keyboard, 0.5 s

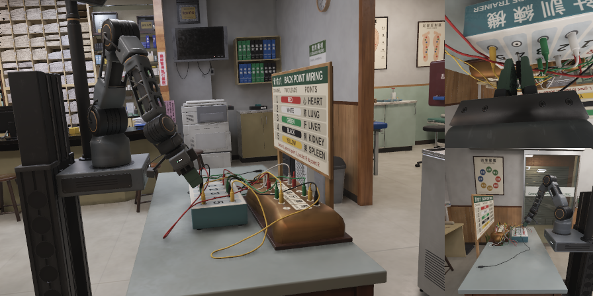R -95 261 1000, 49 87 6, -13 0 99, 11. Base. Camera 390, -1 16 99, 100 6 0

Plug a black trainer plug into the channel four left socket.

> f12 s1 x11
